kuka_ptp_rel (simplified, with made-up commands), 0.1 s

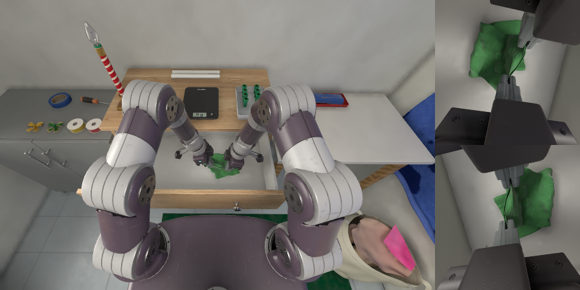R joints -14 26 36 100 43 20 -116, 393 -50 63, 0 24 -97, 100 -1 -1, 3. L joints -13 31 28 101 54 23 -128, 412 33 67, 0 -33 -94, -100 1 -1, 2. Torso joints 692. Base. Head 0 55. Camera 15 0 780, 57 0 -82, 0 -100 0

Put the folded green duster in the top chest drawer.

R: PTP_REL {A1 0.73, A2 0.48, A3 -2.36, A4 0.10, A5 -3.97, A6 0.99, A7 2.04}
R: GRIP(6.0)
L: PTP_REL {A1 -0.26, A2 -0.76, A3 -0.67, A4 -0.05, A5 0.32, A6 0.01, A7 1.28}
L: GRIP(0.0)
